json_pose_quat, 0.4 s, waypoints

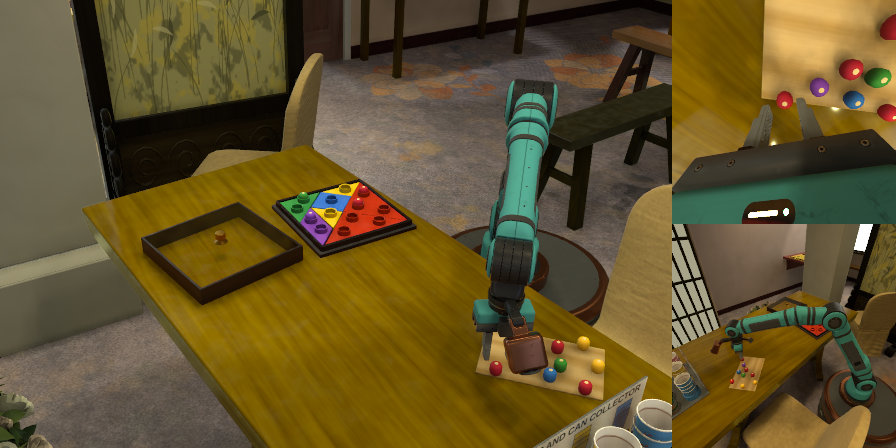R 747 511 58, 0 -1 -100, -81 59 0, 35. Base. Camera 1700 1206 1041, -53 -68 -51, -79 61 0
{"arm": {"position": [0.747, 0.511, 0.058], "rotation": [0.000, 0.455, -0.891, 0.003], "gripper": 0.035}, "base": [0.000, 0.000, 0.000]}

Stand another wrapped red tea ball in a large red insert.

{"arm": {"position": [0.747, 0.513, 0.054], "rotation": [-0.002, 0.455, -0.891, 0.001]}}
